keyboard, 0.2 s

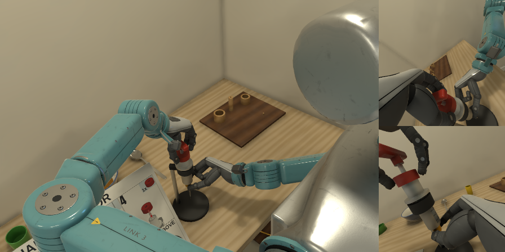R -71 751 629, -86 42 -28, -31 0 95, 4, tips 16 33 124, 16 59 125, 6 45 63. L -79 622 627, 0 100 -1, -52 0 -86, 41, tips 15 -19 124, 24 -75 126, 6 -74 126. Base. Camera 857, -6 65 76, 100 10 0

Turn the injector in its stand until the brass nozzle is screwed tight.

R> x4 L> x8 thumb 0 -2 0 index 0 3 0 middle 0 3 0
